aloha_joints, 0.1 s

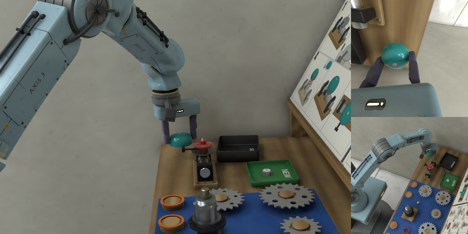R joints -46 43 16 83 -31 66 -62, 389 487 55, -1 0 -100, -95 -32 1, 56. Torso joints 437. Camera 440 -597 440, -3 96 -29, 100 0 -8
[-0.808, 0.754, 0.281, 1.441, -0.540, 1.155, -1.074, 0.78, 0.437]

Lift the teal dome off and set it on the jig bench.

[-0.863, 0.805, 0.227, 1.432, -0.491, 1.091, -0.837, 0.65, 0.437]
